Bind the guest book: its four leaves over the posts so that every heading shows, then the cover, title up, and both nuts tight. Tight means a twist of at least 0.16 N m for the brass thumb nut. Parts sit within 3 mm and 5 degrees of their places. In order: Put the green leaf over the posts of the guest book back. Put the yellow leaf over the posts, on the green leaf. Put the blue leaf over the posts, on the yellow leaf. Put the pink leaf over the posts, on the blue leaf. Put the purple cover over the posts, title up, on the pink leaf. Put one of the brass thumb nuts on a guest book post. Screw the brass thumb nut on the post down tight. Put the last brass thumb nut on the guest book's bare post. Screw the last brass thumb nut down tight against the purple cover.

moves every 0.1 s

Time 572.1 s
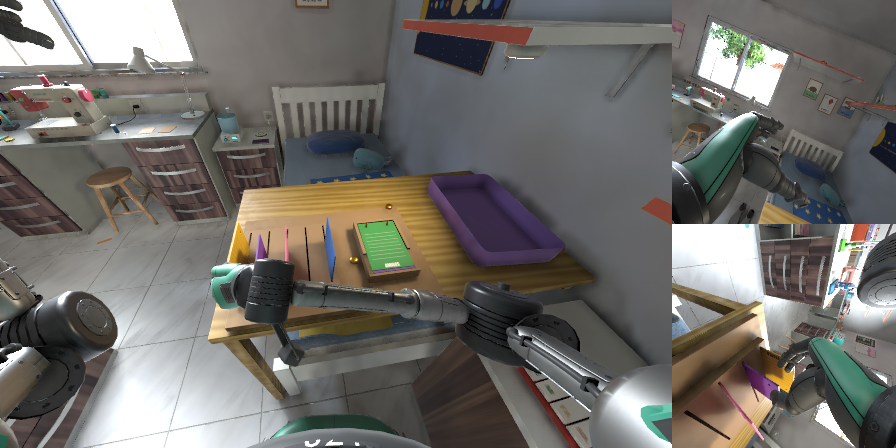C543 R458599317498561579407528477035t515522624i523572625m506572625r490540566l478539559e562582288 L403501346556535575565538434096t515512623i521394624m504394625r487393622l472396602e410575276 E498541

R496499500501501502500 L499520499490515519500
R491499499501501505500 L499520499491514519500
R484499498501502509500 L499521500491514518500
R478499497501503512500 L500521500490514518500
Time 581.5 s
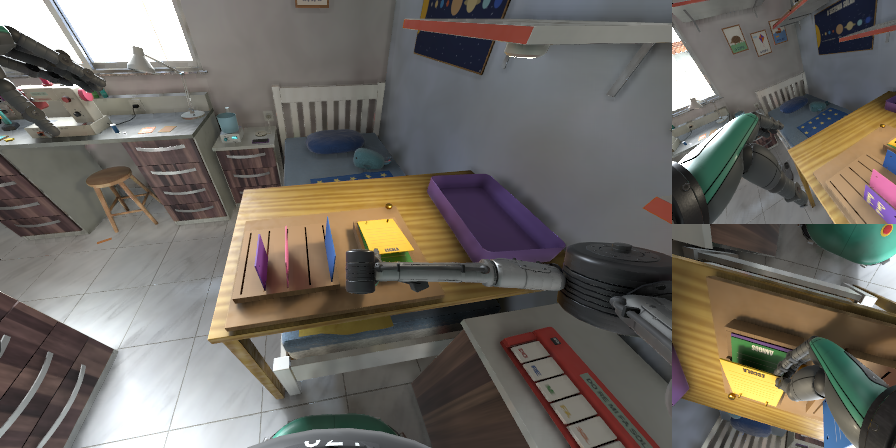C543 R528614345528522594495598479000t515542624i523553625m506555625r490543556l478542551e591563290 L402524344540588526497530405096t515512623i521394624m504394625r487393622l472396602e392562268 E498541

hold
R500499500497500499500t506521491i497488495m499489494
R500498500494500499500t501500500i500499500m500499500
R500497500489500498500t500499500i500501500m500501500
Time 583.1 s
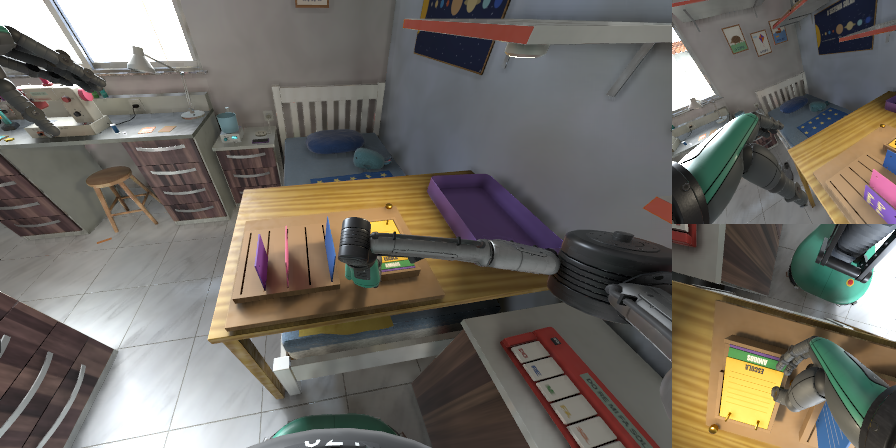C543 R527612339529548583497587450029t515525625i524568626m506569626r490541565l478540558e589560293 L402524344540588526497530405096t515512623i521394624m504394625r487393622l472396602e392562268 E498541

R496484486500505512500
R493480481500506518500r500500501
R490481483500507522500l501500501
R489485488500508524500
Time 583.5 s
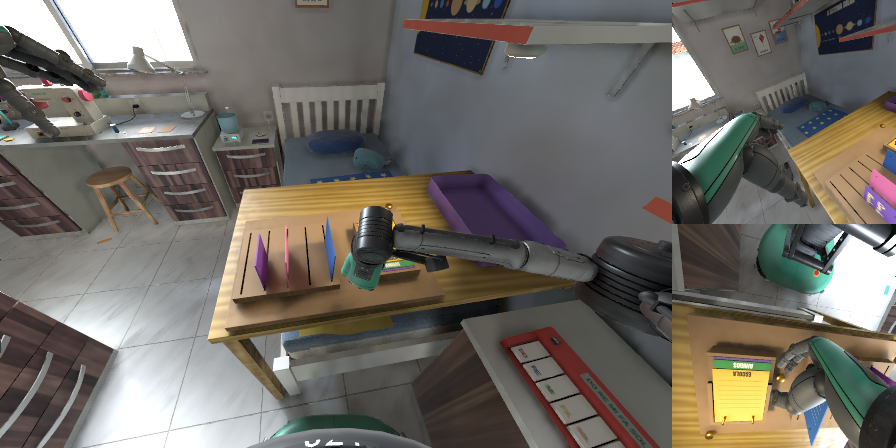C543 R523605332522556580469582452035t515522625i524571626m506572626r490541566l479540559e596560289 L402524344541588526496530405096t515512623i521394624m504394625r487393622l472396602e392562268 E498541

R488489492501509524500l501499501
R487492494501509525500
R486493495500509525500
R487493495500509525500
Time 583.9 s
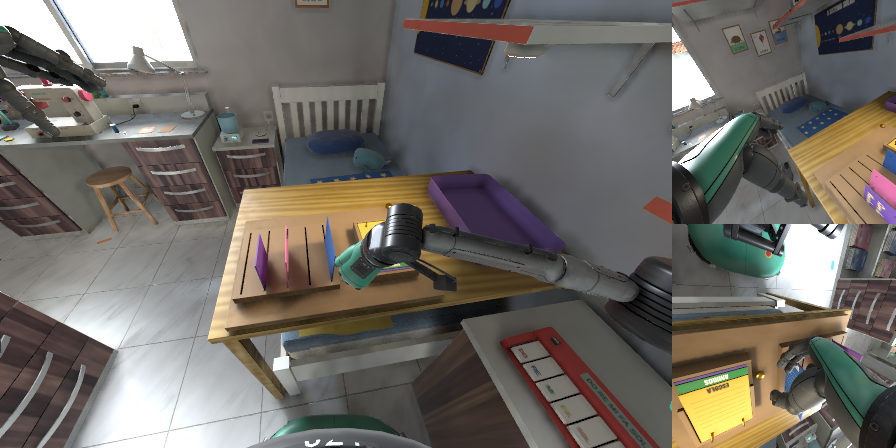C543 R517601329511562578435564458035t515522625i524571626m506572626r490541566l479539560e603562282 L402524344541588526496530405096t515512623i521394624m504394625r487393622l472396602e392562268 E498541

R487494494501508525500
R487495495501508525500
R487495495501508525500
R487495496501508525500
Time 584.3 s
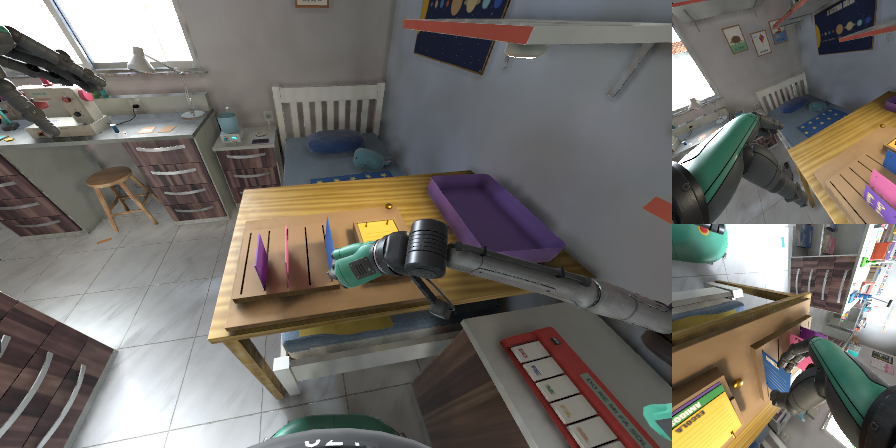C543 R510599327497562578412535469035t515522625i524571626m506572626r490541566l479539560e610565273 L402524344541588526496530405096t515512623i521394624m504394625r487393622l472396602e392562268 E498541

R487496496501509525500
R487498496500509524500
R488499497500507522500
R489499498501506520500
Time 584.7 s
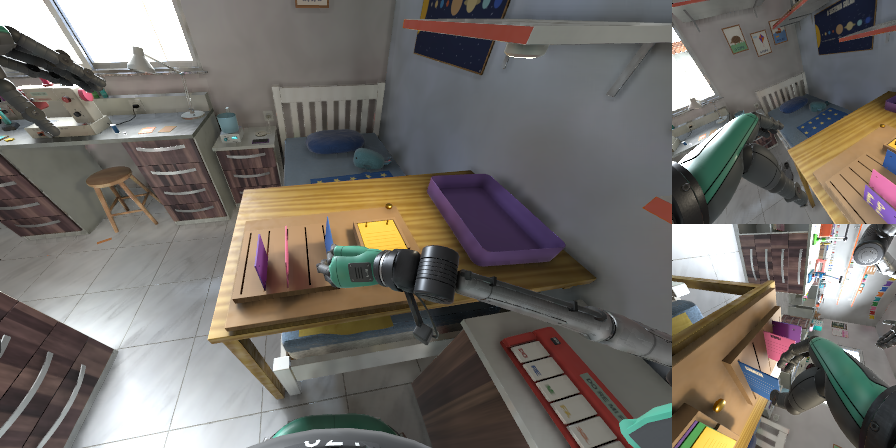C543 R505598326485560579402503480035t515522625i524571626m506572626r490541566l479539560e613569265 L402524344541588526496530405096t515512623i521394624m504394625r487393622l472396602e392562268 E498541

R492499498501505515500
R495500498501503509500
R497500499501502504500
hold
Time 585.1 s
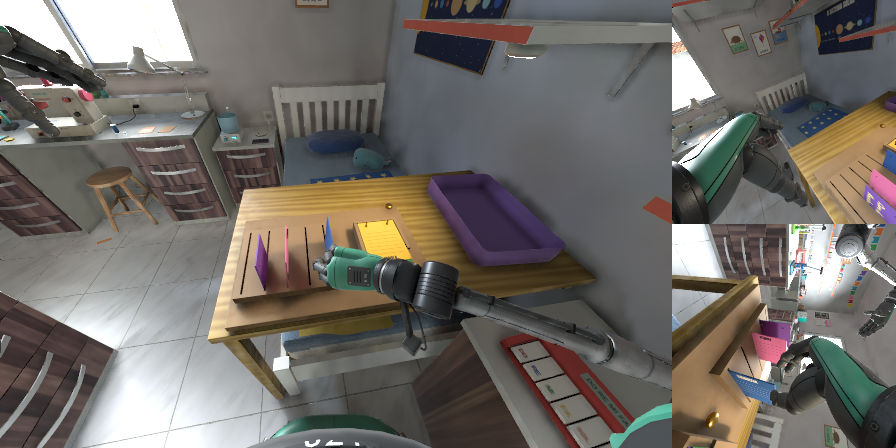C543 R502598325482557580402491484035t515522625i524571626m506572626r490541566l479539560e612574260 L402524344540588526496530405096t515512623i521394624m504394625r487393622l472396602e392562268 E498541

R500500500500500500500
hold
hold
R500503505t500504500i500495500m500496500
R499507511501500500500t500506500i500493500m500494500
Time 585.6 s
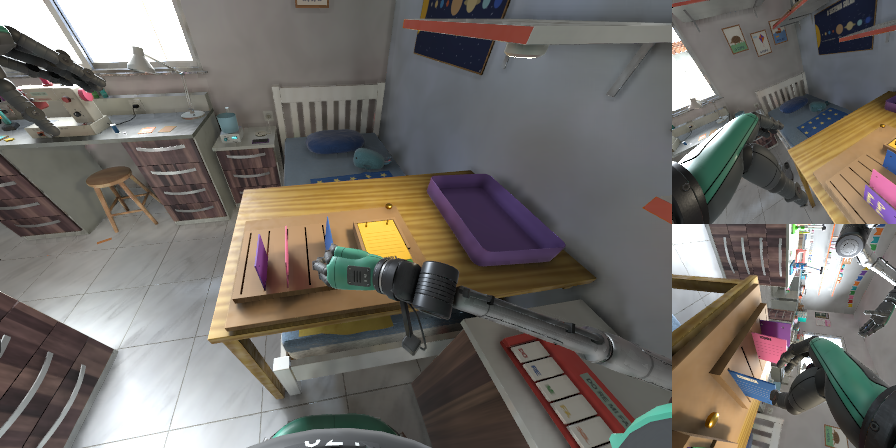C543 R503598326482557580402491484033t515523625i524570626m506571626r490541566l479539560e612574260 L402524344540588526496530405096t515512623i521394624m504394625r487393622l472396602e392562268 E498541

R497512517502499500500t500506500i500493500m500494500
R496515521t500505500i500493500m500494500
R497513519501500500500t500505500i500493500m500494500
R497509513t500505500i500493500m500494500
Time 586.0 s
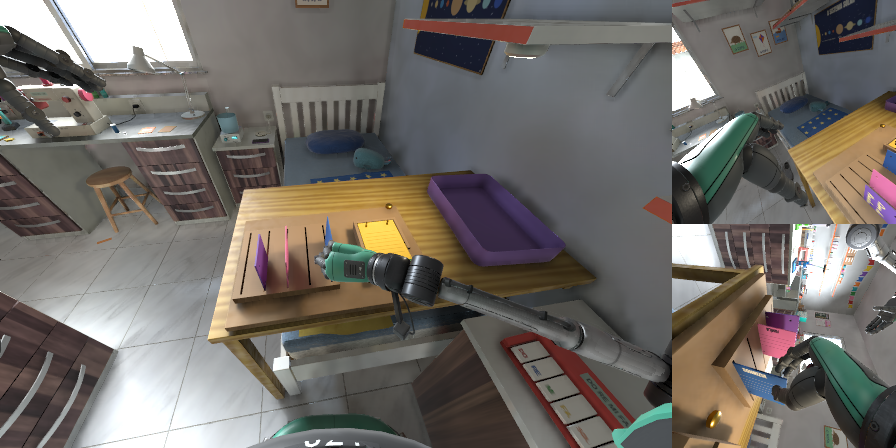C543 R501604334481555581402491483018t515530625i524561626m506563626r490541566l479539560e609576263 L402524344540588526497530405096t515512623i521394624m504394625r487393622l472396602e392562268 E498541

R499504506t500505500i500493500m500494500
Rt500505500i500493500m500494500
Rt500505499i499493499m500494499
Rt500505500m500494500
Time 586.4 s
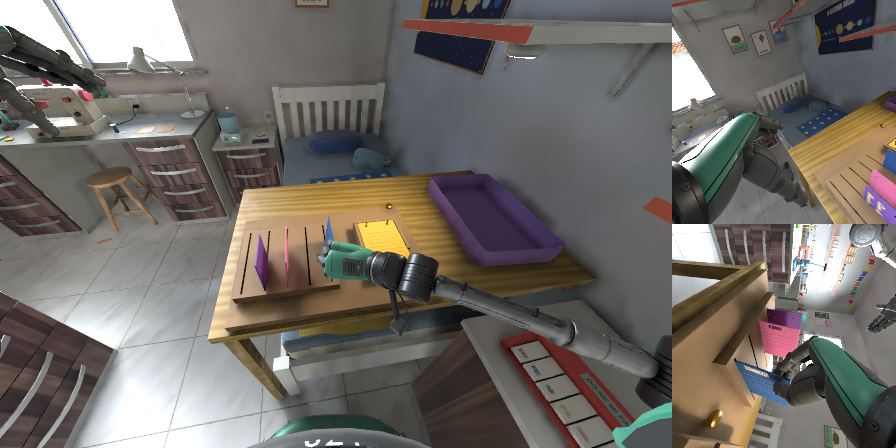C543 R501605336481555581402491483004t515536625i524553626m506555626r490541566l479539560e608576264 L402524344540588526497530405096t515512623i521394624m504394625r487393622l472396602e392562268 E498541

Rt500505500m500495500
Rt501514495i498491497m500494497r500500498l500501499
Rt504529486i496484493m499488492r500500497l500500497
Rt506539476i493478488m498483487
